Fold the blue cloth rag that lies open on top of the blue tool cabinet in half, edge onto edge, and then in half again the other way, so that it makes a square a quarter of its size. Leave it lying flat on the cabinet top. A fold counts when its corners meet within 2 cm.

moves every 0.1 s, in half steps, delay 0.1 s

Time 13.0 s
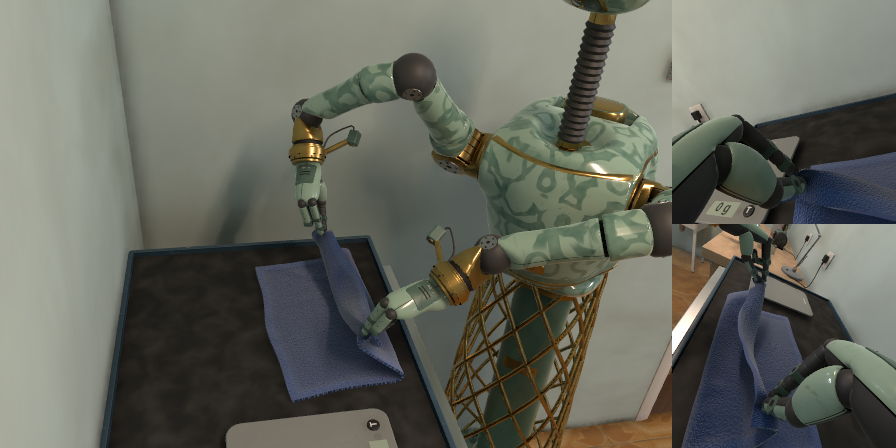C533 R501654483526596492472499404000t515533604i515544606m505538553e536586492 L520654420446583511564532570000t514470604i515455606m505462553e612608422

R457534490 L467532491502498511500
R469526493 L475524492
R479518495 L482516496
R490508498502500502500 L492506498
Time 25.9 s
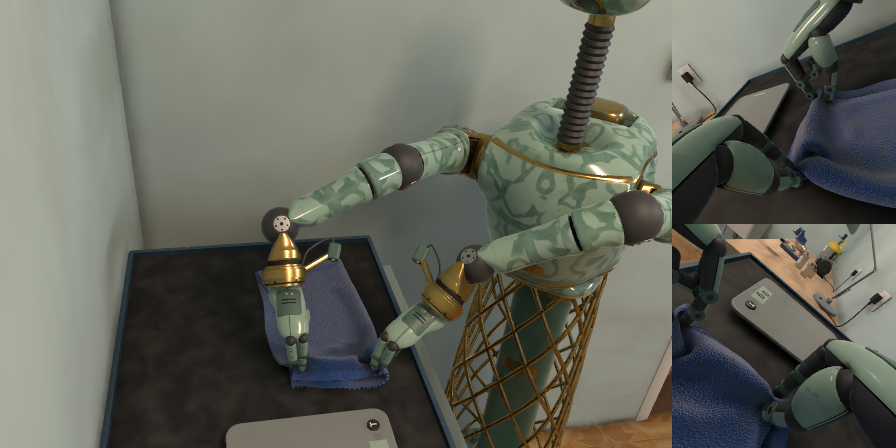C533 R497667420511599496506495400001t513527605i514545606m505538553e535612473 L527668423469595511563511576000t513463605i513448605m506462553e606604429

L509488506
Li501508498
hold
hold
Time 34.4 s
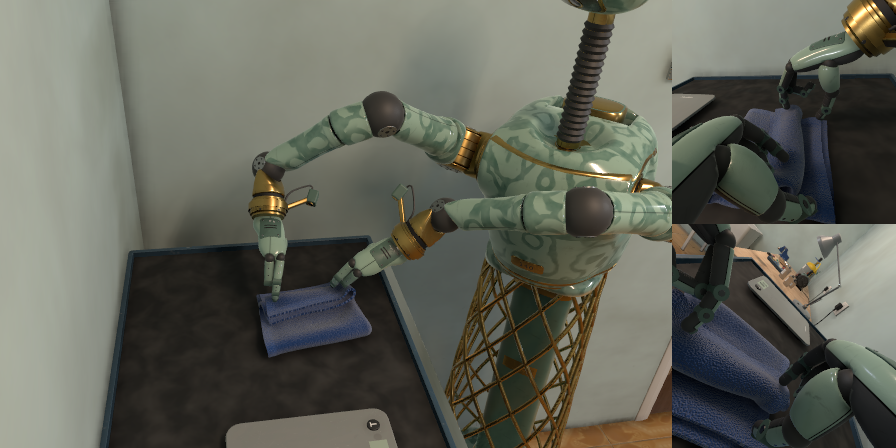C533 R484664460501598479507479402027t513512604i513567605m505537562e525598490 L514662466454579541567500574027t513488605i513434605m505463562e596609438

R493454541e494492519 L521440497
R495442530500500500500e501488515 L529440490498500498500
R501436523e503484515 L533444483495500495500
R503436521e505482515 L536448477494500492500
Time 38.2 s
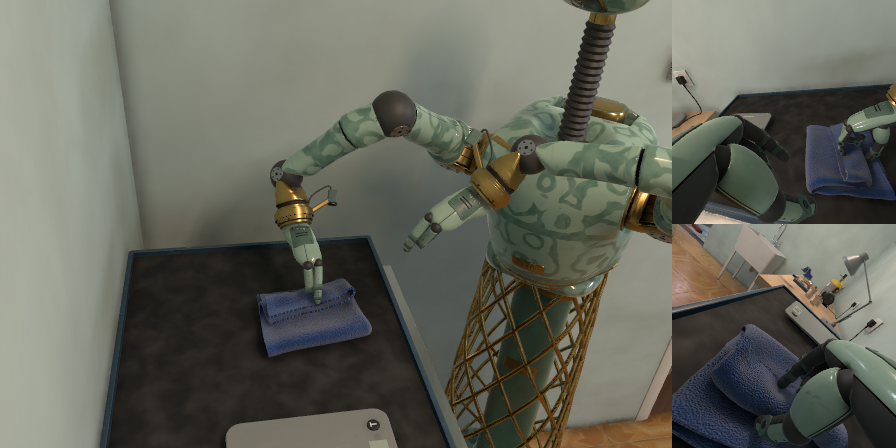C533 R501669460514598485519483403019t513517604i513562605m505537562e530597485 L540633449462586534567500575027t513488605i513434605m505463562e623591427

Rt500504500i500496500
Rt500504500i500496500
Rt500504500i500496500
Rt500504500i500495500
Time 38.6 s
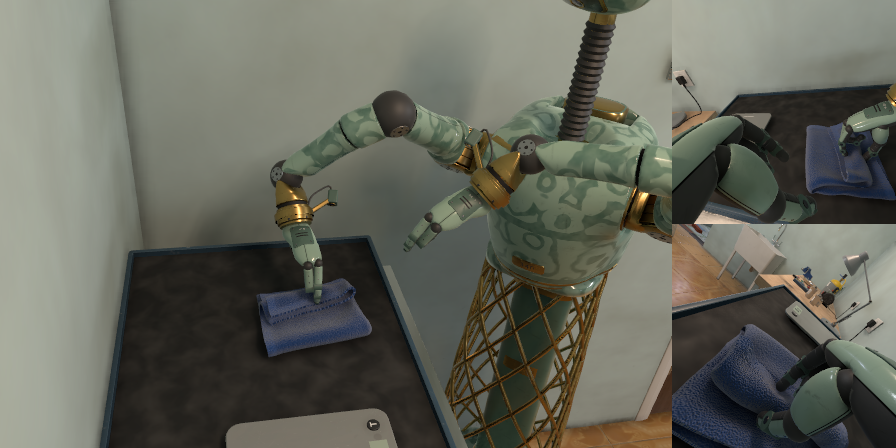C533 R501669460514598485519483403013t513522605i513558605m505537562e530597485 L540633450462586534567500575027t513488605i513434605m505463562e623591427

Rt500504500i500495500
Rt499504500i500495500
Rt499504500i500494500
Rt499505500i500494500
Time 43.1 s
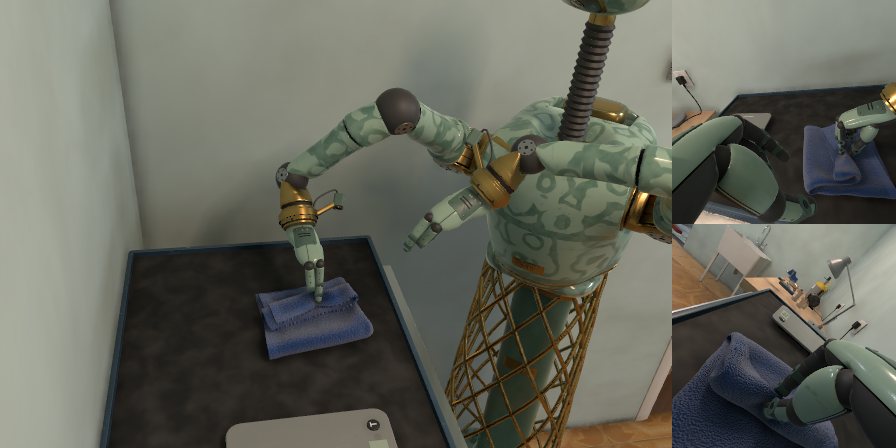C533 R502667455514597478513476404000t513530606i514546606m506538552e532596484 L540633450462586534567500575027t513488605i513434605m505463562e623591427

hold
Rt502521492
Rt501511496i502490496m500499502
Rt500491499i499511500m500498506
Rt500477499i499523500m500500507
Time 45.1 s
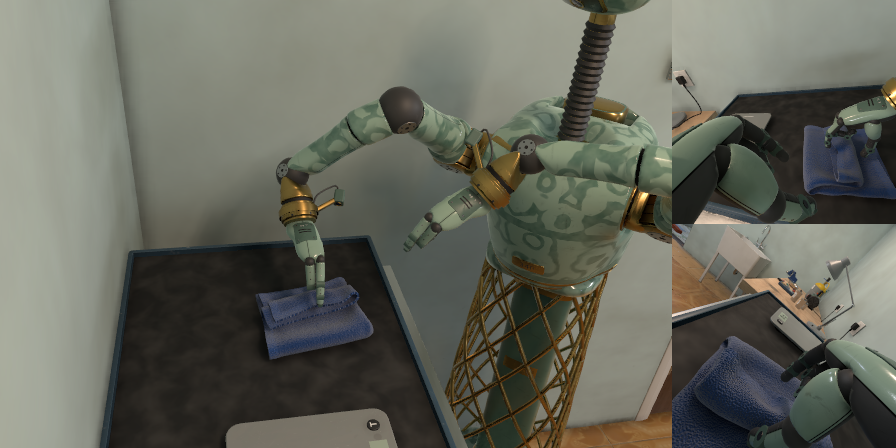C533 R502664455514597478514477404036t513506604i513573605m506537562e534595484 L540633450462586534567500575027t513488605i513434605m505463562e623591427

R504496491521494505500
R507494489525494506500
R507494489525494506500
R507494489526494504500
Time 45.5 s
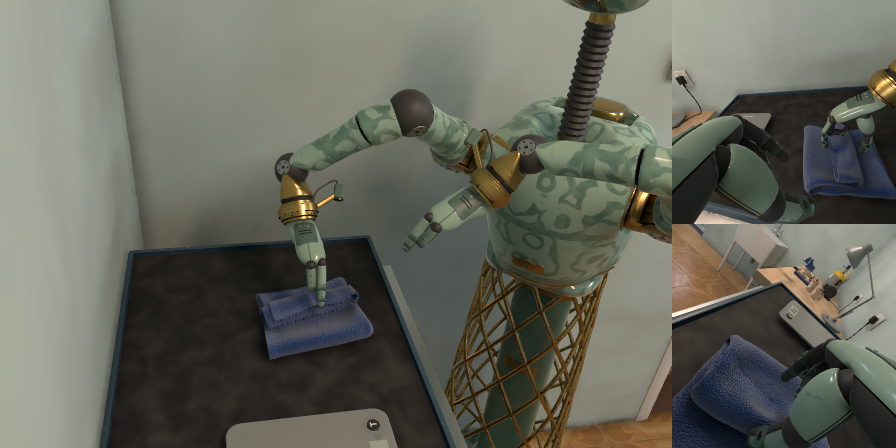C533 R502663454511599493518491402036t513506604i513573605m506537562e537595481 L540633450463586534567500575027t513488605i513434605m505463562e623591427

R506494491525494506500
R506494491523494505500
R506496491521494505500
R506496491520494504500
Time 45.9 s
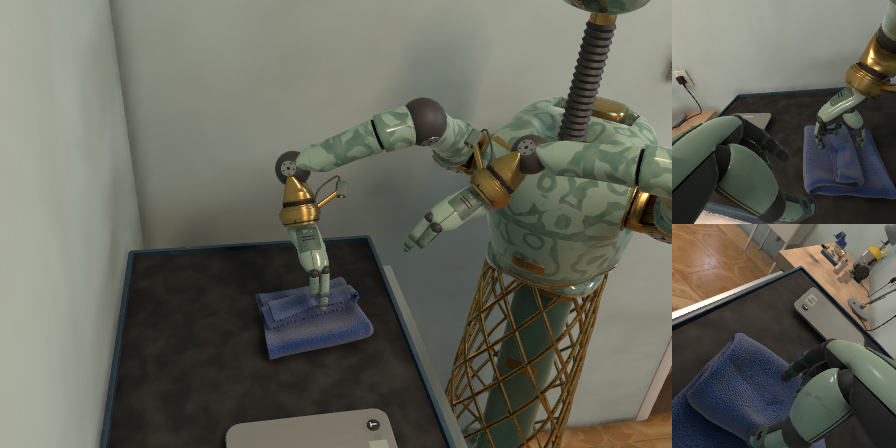C533 R503662452507599514523512403036t513506604i513573605m506537562e542598476 L540633450462586534567500575027t513488605i513434605m505463562e623591427

R506496493516496504500
R505498497512498503500
R504500499
R504500501502500500500
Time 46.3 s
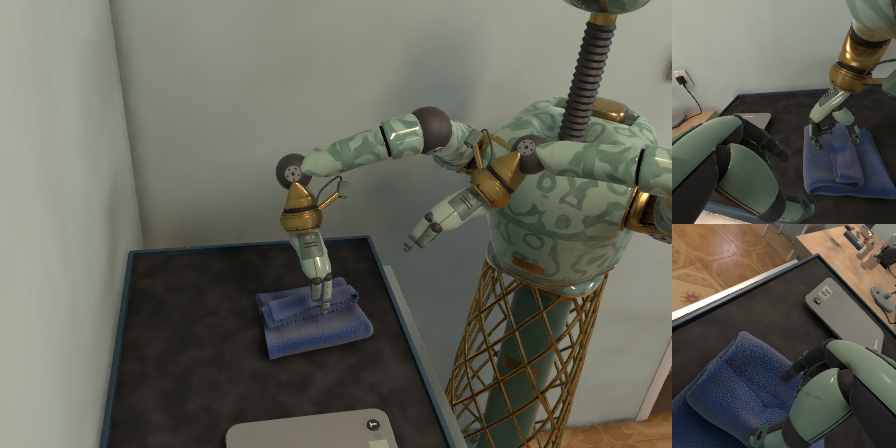C533 R503661451504597525525523406036t513506604i513573605m506537562e543599474 L540633450462586534567500575027t513488605i513434605m505463562e623590427

hold
hold
hold
hold
R503510503
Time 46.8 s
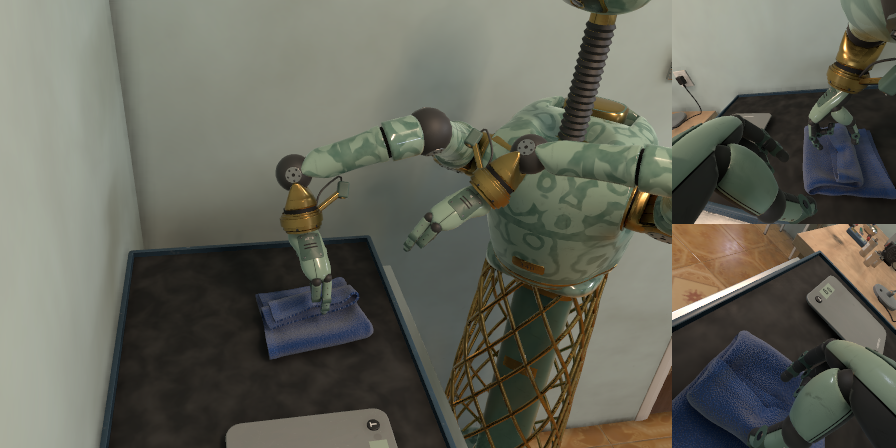C533 R503661451504596526525524406036t513506604i513573605m506537562e543599474 L540633450462586534567500575027t513488605i513434605m505463562e623590427

R503522505
R502526509
R502522511e491518494
R498512518
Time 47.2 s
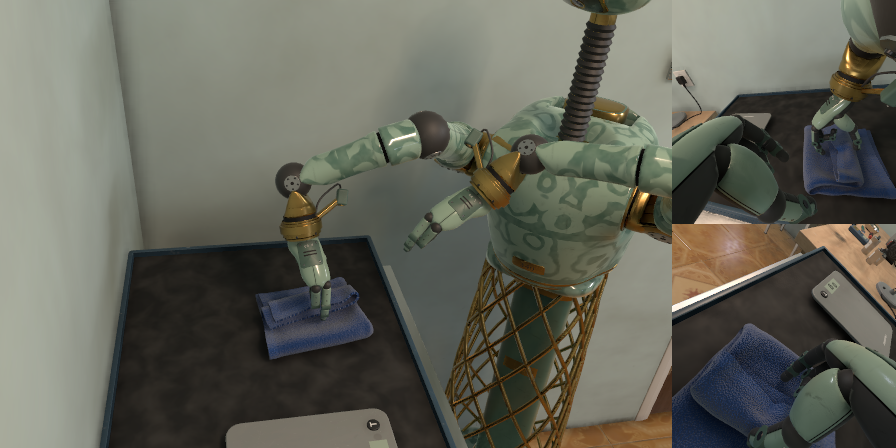C533 R503666452505597526525524406036t513506604i513573605m506537562e542601473 L540633450462586534567500575027t513488605i513434605m505463562e623591427

R496504526
R492500535
R491498541
R488498544
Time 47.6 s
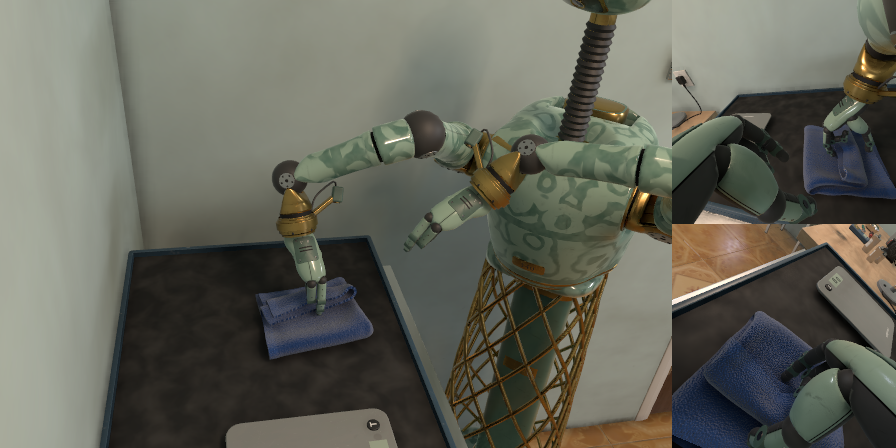C533 R501667458505597526525524406036t513506604i513573605m506537562e541601474 L540633450462586534567500575027t513488605i513434605m505463562e623590427

R487498546
R487496546
R489496547e481504512
R489496547e481504512
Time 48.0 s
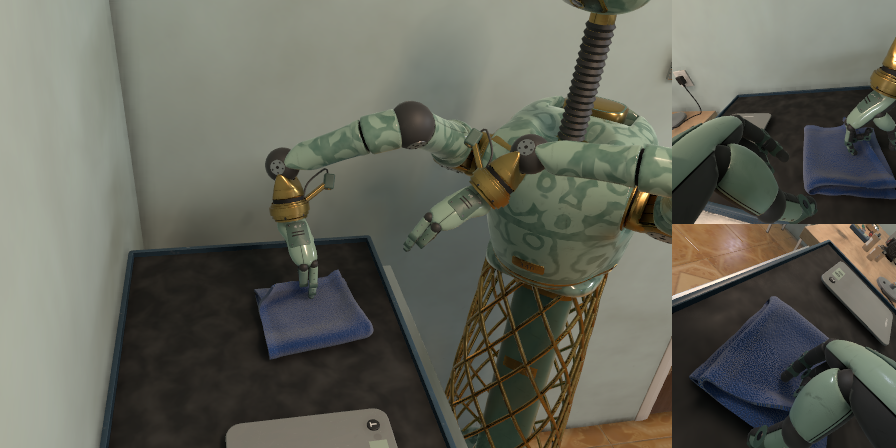C533 R497666468505597526525524406036t513506604i513573605m506537562e537599478 L540633450463586534567500575027t513488605i513434605m505463562e623591427

R487492548e480500516
R486484546
R484476544
R481462537
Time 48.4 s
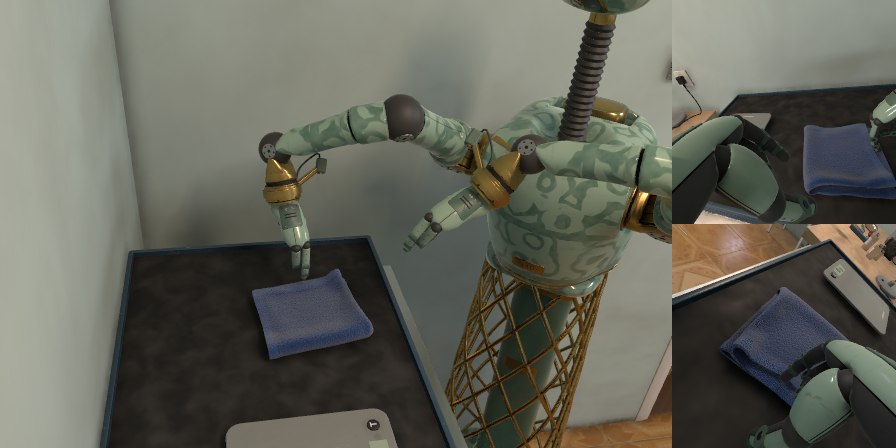C533 R493664478505597525525524406036t513506604i513573605m506537562e533598482 L540633450462586534567500575027t513488605i513434605m505463562e623591427

R481446529
R479432520
R479426512
R476426505e478502526
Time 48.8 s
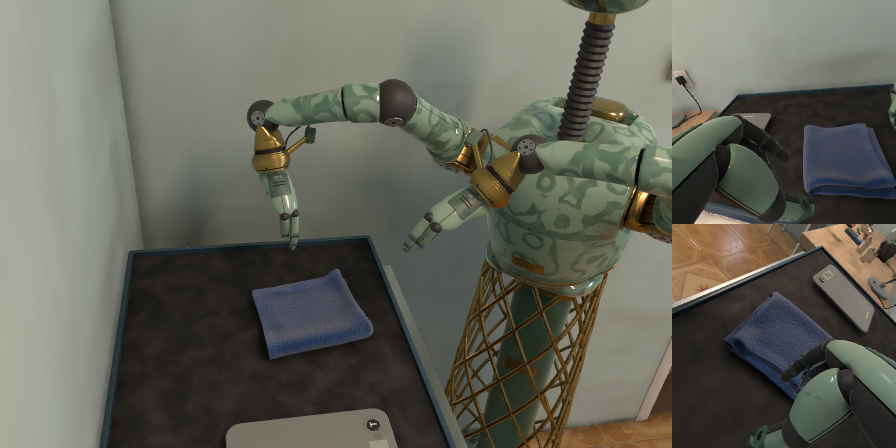C533 R488651483504597526525524406036t513506604i513573605m506537562e530594488 L540633450462586534567500575027t513488605i513434605m505463562e623591427

R477430501e471510526
R482444500
R487460501
R496478501
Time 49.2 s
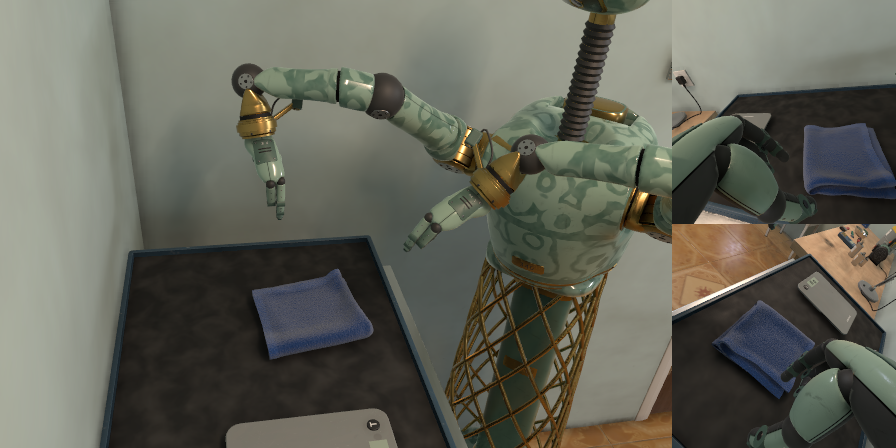C533 R482638484504596526525524406036t513506604i513573605m506537562e526594494 L540633450462586534567500575027t513488605i513434605m505463562e623591427

R504492501
hold
hold
hold
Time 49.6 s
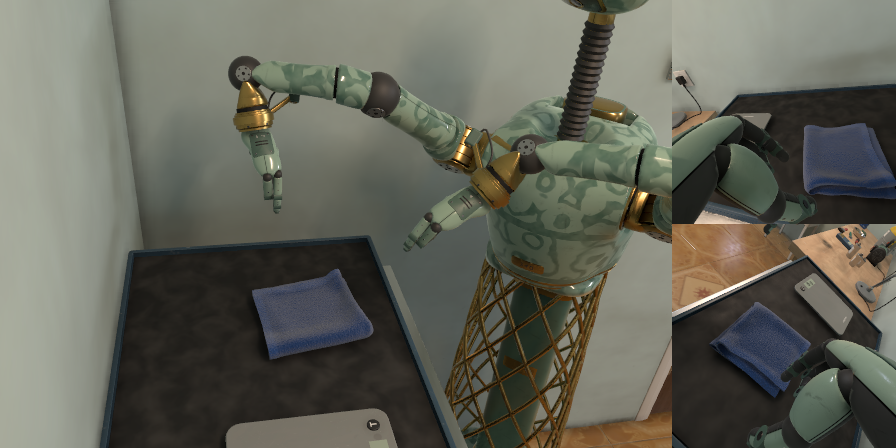C533 R482636484504596526525524406036t513506604i513573605m506537562e525594496 L540633450462586534567500575027t513488605i513434605m505463562e623591427

hold
R506502501
R508502502
hold
hold
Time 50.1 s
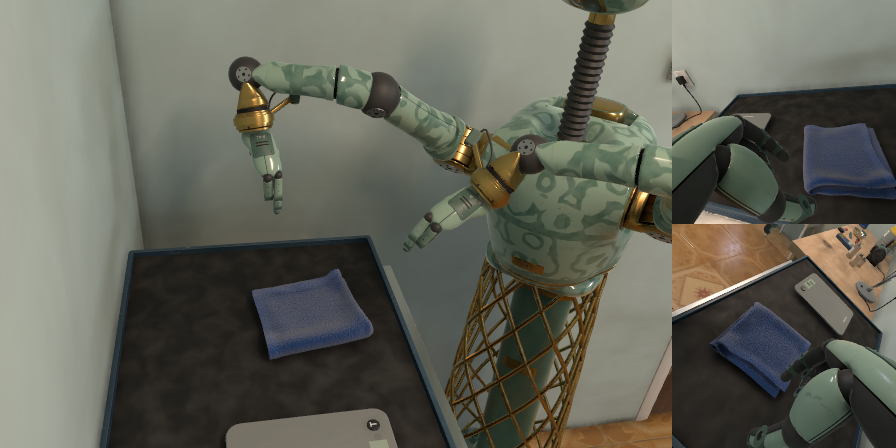C533 R482636484504596526525524406036t513506604i513573605m506537562e525594496 L540633450463586534567500575027t513488605i513434605m505463562e623591427

hold
hold
hold
hold
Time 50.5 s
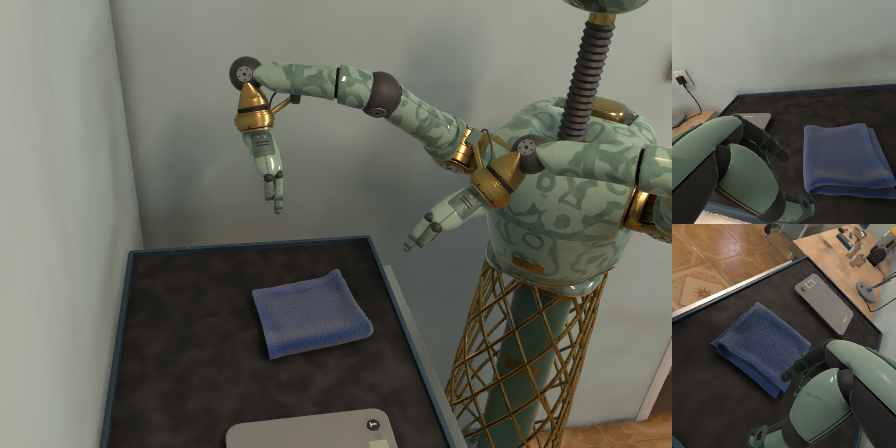C533 R482636484504596526525524406036t513506604i513573605m506537562e525594496 L540633450462586534567500575027t513488605i513434605m505463562e623591427

hold
hold
hold
hold
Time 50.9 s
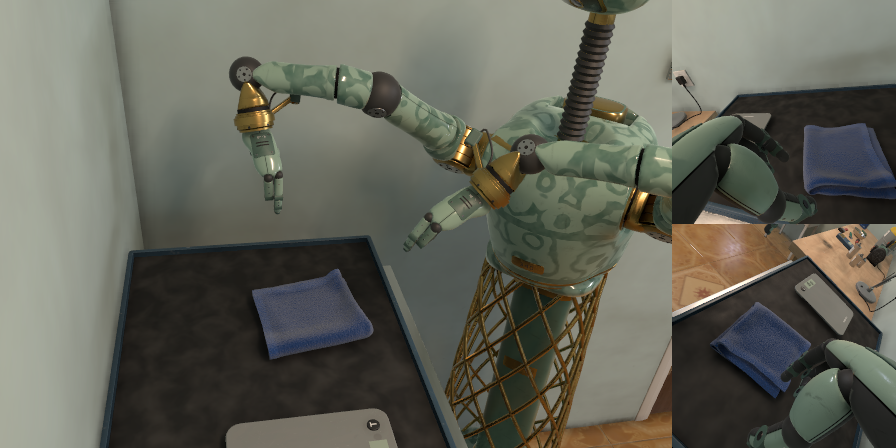C533 R482636484504596526525524406036t513506604i513573605m506537562e525594496 L540633450463586534567500575027t513488605i513434605m505463562e623591427

done
